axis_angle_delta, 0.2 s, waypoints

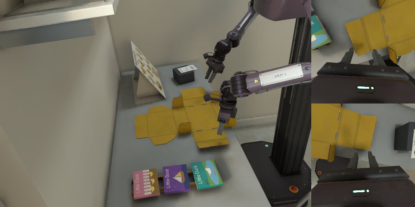R 314 -217 102, 39 -7 -92, 29 -94 20, 30. L 366 239 101, 17 -8 -98, -40 -92 0, 58. Base. Camera 617 1132 850, 2 -84 -54, -99 6 -13

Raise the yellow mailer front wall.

right position: -1.4 4.4 0.3; rotation: -0.13 -0.28 0.95 23.2
left position: 2.5 -3.6 0.4; rotation: 0.00 0.01 -1.00 18.0; gripper: 9.8
base: 0.0 0.0 0.0
